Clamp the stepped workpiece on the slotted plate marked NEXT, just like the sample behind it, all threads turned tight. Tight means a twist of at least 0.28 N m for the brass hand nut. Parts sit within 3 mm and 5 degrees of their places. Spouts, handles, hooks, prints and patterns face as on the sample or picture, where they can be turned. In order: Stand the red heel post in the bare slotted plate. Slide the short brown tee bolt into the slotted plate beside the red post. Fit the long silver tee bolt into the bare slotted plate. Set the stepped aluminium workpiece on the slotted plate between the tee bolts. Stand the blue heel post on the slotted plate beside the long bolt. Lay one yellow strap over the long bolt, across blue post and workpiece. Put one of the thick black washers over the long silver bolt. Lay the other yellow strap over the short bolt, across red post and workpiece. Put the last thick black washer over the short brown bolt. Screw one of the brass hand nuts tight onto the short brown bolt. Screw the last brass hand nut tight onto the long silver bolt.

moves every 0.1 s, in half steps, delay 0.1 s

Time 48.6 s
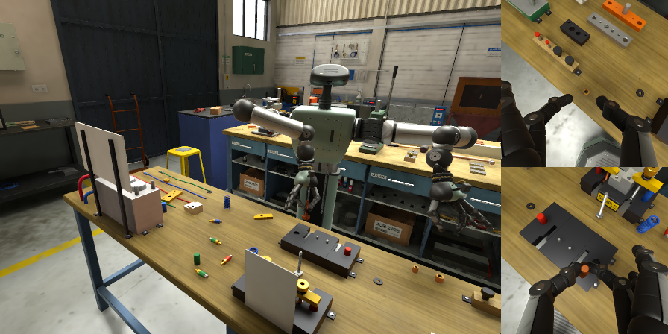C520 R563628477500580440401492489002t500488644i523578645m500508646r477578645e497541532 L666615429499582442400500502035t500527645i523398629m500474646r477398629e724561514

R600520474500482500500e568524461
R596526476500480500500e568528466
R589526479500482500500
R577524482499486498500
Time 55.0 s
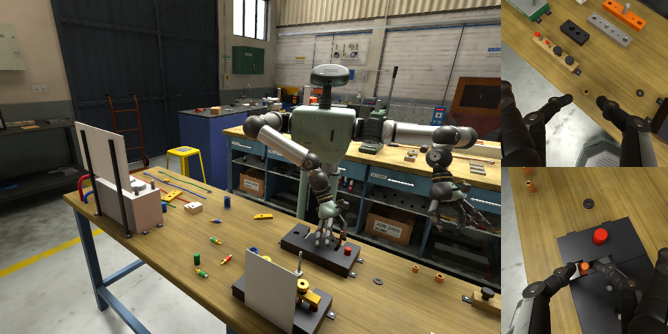C520 R589648456533582453421496438024t500478645i523603629m500520646r477603629e506556524 L666615429499582442400500502035t500527645i523398629m500474646r477398629e724561514

Rt500505500m500495500
hold
Rt500505500m500495500
Rt500505500m500495500
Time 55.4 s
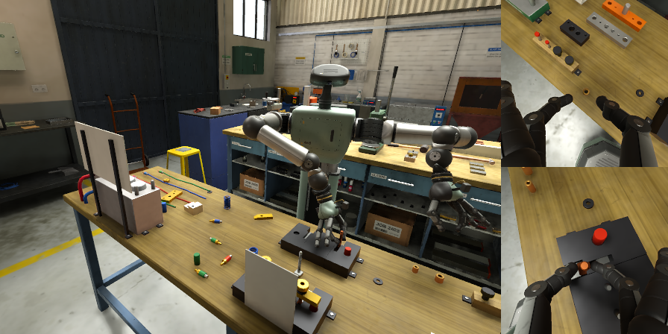C520 R589648456533582453421496438017t500481645i523603629m500517647r477603629e506556524 L666615429499582442400500502035t500527645i523398629m500474646r477398629e724561514

Rt500505500m500495500
Rt500505500m500495500
Rt500505500m500495500
Rt500501499m500498499
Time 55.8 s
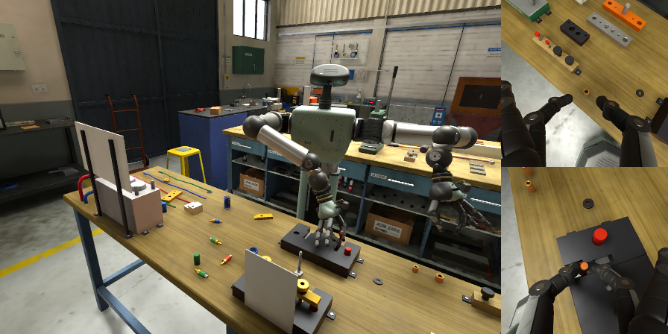C520 R589648456533582453421496438007t500486645i523603629m500512647r477603629e506556524 L666615429499582442400500502035t500527645i523398629m500474646r477398629e724561514

Rt500507497i500497503m500487494r500497503
Rt500515493i500494505m500476487r500494505
Rt500520489i500494505m500470482r500494505
Ri500494505m500472483r500494505
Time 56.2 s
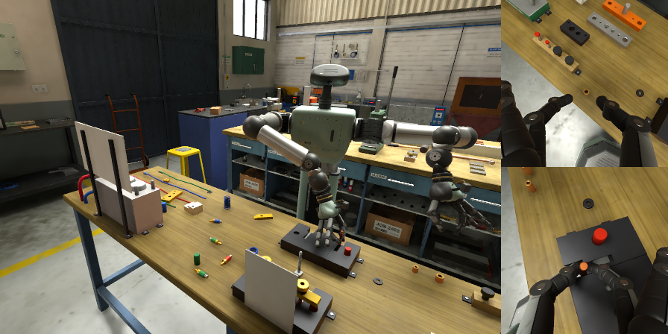C520 R589648456533582453421496438004t500488645i523601631m500509646r477601631e506556524 L666615429499582442400500502035t500527645i523398629m500474646r477398629e724561514

Rt500520490i500494505m500471483r500494505
R499498503i500494505r500494505
Rt500519491i500493505r500493505
hold
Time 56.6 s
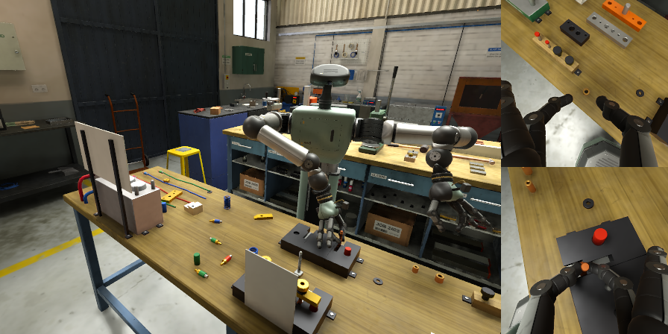C520 R589649456533582453421496438003t500489644i523593637m500509646r477593637e506556524 L666615429499582442400500502035t500527645i523398629m500474646r477398629e724561514

hold
R497498499498500501500
R496498495497500503500i500498501r500498501
R493496494495500504500
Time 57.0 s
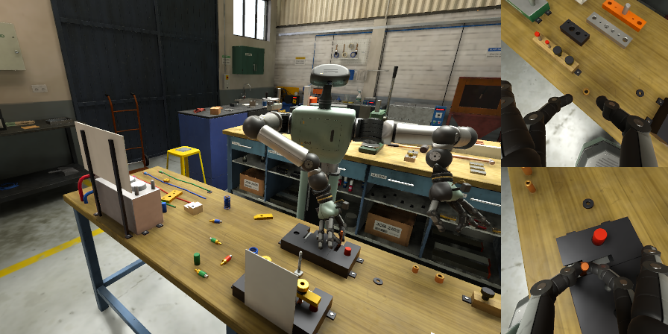C520 R589649456533582452421496438003t500489644i523589640m500509646r477589640e506556524 L666615429499582442400500502035t500527645i523398629m500474646r477398629e724561514

R493496492495500504500
R490498491494500502500i500497502r500497502
R491498493496500502500
R494496496
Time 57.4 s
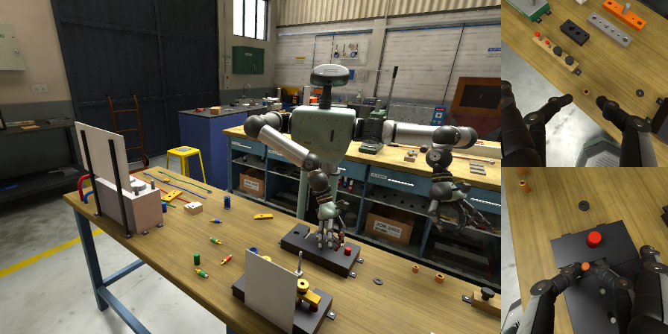C520 R588649454531581450422492438003t500489644i523587641m500509646r477587641e506556524 L666615429499582442400500502035t500527645i523398629m500474646r477398629e724561514

Ri500499500r500499500
Ri500501499r500501499
R500498504498500501500i500500499r500500499
Ri500498501r500498501
